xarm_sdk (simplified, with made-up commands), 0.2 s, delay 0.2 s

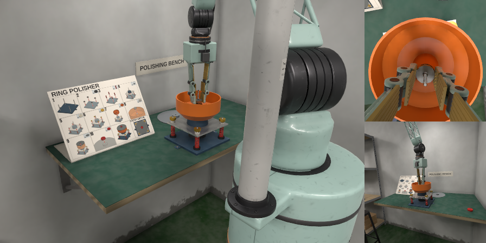R 610 -280 210, 0 0 -100, -30 -95 0, 34. Base. Camera -265 608 625, 68 -62 -39, -67 -74 1
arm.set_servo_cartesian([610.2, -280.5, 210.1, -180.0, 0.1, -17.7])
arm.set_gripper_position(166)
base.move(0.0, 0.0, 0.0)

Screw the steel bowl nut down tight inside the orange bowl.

arm.set_servo_cartesian([611.1, -281.1, 210.2, -179.9, -0.2, -55.8])
arm.set_gripper_position(128)
